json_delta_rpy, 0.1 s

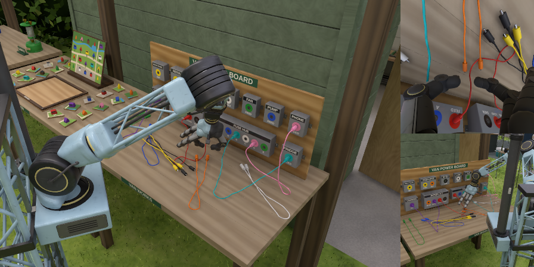R 645 305 81, 2 25 -97, -87 48 11, 27, tips 0 -26 158, 30 125 156, 0 24 160, -30 124 157. Base. Camera 178 -888 985, 29 79 -54, 94 -34 1

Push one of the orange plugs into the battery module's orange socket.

{"arm": {"position": {"x": 1.0, "y": 1.9, "z": -9.8}, "rotation": {"roll": 0.1, "pitch": 0.0, "yaw": 0.2}, "grip": 0.18}}
